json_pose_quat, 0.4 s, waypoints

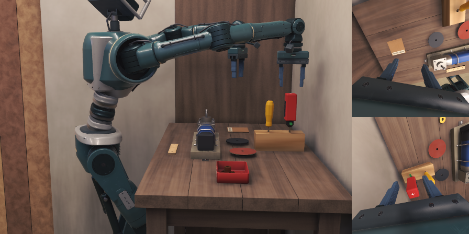R 613 -372 273, 0 1 -100, -87 50 0, 62. L 584 -4 278, 0 0 -100, -79 -61 0, 62. Base. Camera -352 -1736 448, 34 92 -18, 94 -35 0
{"right": {"position": [0.613, -0.372, 0.273], "rotation": [0.003, -0.501, 0.866, 0.002], "gripper": 0.062}, "left": {"position": [0.584, -0.004, 0.278], "rotation": [0.001, 0.896, -0.443, 0.001], "gripper": 0.062}, "base": [0.000, 0.000, 0.000]}

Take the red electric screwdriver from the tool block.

{"right": {"rotation": [0.004, -0.501, 0.866, 0.002]}, "left": {"position": [0.583, -0.004, 0.278]}, "base": [0.009, 0.001, 0.086]}
